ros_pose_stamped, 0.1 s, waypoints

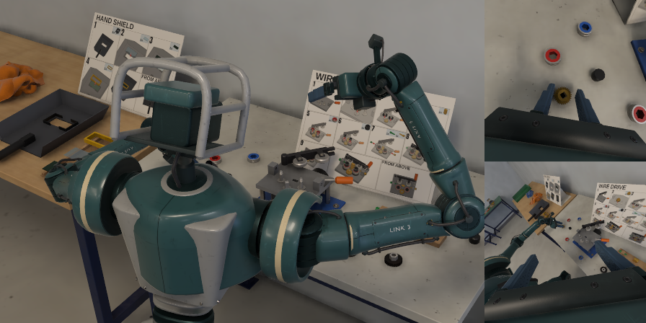R 347 -203 485, 43 69 -58, 71 -66 -25, 110. L 587 299 37, 48 -32 -82, -56 -83 -1, 40. Base. Camera -995 -629 1268, 74 37 -56, 41 -91 -6
right_pose: {position: {x: 0.3468, y: -0.2027, z: 0.4849}, orientation: {x: -0.837, y: -0.302, z: -0.361, w: 0.280}}
right_gripper: {position: 0.1100}
left_pose: {position: {x: 0.5869, y: 0.2994, z: 0.0368}, orientation: {x: 0.911, y: -0.281, z: 0.288, w: 0.085}}
left_gripper: {position: 0.0404}
base: {forward: 0.0000, left: 0.0000, turn_left: 0.000}

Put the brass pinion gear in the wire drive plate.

right_pose: {position: {x: 0.3467, y: -0.2026, z: 0.4840}, orientation: {x: -0.836, y: -0.302, z: -0.361, w: 0.280}}
left_pose: {position: {x: 0.5870, y: 0.3000, z: 0.0285}, orientation: {x: 0.910, y: -0.284, z: 0.288, w: 0.090}}
base: {forward: -0.0006, left: 0.0000, turn_left: 0.000}
